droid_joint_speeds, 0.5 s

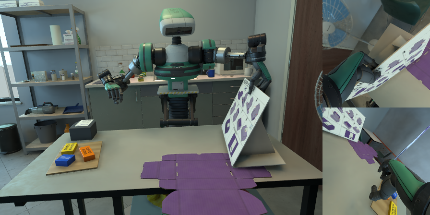R joints -22 42 34 128 82 -63 -31, 400 -318 194, 28 20 -94, 77 54 34, 30, tips 16 16 107, 16 77 108, 6 44 74, -10 40 66, -21 39 60. L joints 87 54 -68 79 75 -105 100, 548 329 263, -9 -49 -86, -18 -85 50, 0, tips 16 -39 124, 22 -51 125, 5 -50 123, -13 -48 121, -27 -49 109. Torso joints 284. Base. Camera 1494 6 456, -96 -8 -25, -8 100 -5

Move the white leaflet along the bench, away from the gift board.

[0.00, 0.00, 0.00, 0.00, 0.00, 0.00, 0.00, 0.69, 0.000, 0.000, 0.000, 0.000, 0.000, 0.000, 0.000, 0.000, 0.000, 0.000, 0.000, 0.000, 0.000, 0.000, 0.000, 0.05, 0.12, -0.05, -0.38, -0.03, 0.03, 0.13, 1.00, -0.002, 0.000, 0.000, 0.000, 0.000, 0.000, 0.000, 0.000, 0.000, 0.000, 0.000, 0.000, 0.000, 0.000, 0.000, 0.000, 0.000, 0.000, 0.000]
